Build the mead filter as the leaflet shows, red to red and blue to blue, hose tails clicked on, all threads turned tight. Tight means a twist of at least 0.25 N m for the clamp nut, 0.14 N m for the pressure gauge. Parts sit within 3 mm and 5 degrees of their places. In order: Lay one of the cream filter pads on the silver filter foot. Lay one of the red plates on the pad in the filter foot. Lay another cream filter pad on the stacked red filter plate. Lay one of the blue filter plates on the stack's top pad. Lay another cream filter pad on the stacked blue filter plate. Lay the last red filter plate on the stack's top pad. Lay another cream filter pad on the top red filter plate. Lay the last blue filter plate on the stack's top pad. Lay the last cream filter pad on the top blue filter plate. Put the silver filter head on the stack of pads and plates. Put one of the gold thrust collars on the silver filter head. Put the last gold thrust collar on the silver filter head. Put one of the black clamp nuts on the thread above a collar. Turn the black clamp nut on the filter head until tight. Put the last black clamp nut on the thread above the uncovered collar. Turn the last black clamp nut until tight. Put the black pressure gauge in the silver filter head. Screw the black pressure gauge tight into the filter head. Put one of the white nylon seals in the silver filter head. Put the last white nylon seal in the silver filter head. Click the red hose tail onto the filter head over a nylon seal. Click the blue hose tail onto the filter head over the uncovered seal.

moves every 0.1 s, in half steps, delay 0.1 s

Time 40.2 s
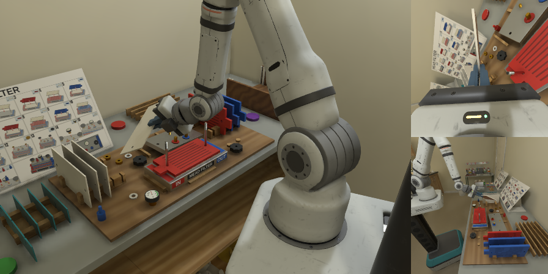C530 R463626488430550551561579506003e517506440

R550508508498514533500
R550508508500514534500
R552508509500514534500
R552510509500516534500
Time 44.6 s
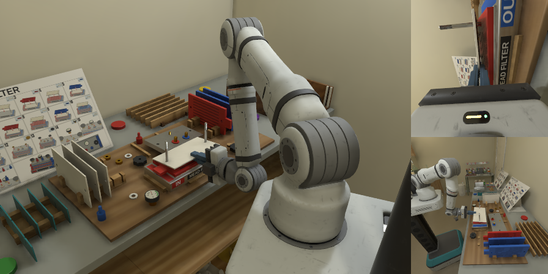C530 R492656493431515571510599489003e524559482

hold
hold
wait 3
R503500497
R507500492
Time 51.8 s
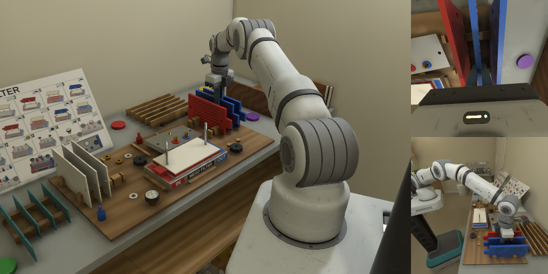C530 R515648572500600500571500570009e533561485

R500414500
R501412498
R501416498504496500500
R500428496509492499500
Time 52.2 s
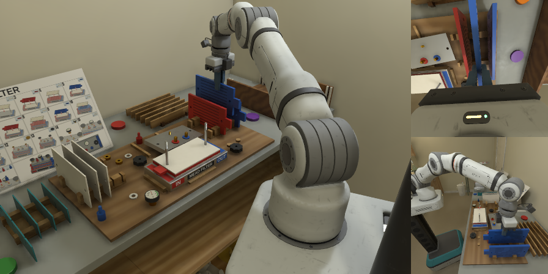C530 R515630572500600501571500570009e533553482

R498444489516486497500
R500460483523480496500
R500470477526478495500
R500476472527478495500
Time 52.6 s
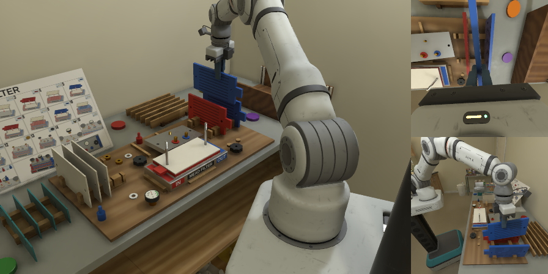C530 R515620569501599514562488578009e533536475

R497482469527476495500
R498484467529476496500
R496488466529476498500
R496492464528476500500
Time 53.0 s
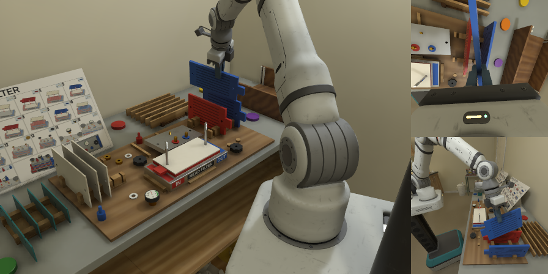C530 R514616563500594535547469582009e534519463

R495496462526476499500
R492498459526476499500
R490500458527476502500
R489504455527476502500
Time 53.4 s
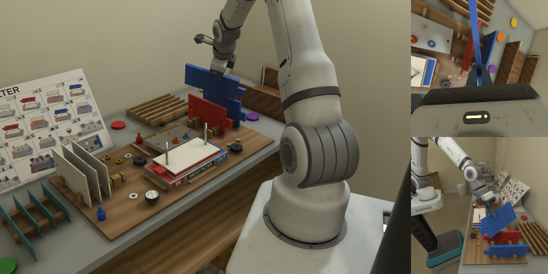C530 R513615554493584553532452582009e535509453

R490506453525474503500
R488508453525474503500
R488510453526474504500
R487512450526474504500
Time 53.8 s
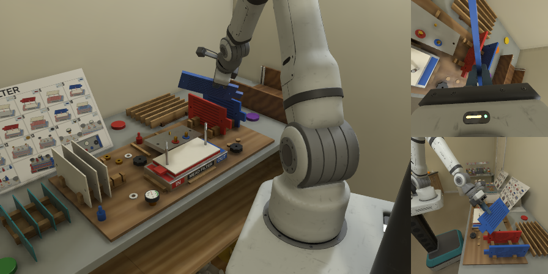C530 R511617544480573566518437575009e537504446

R486512448524472505500
R486514448524472505500
R484516447526474505500
R484516447526474505500
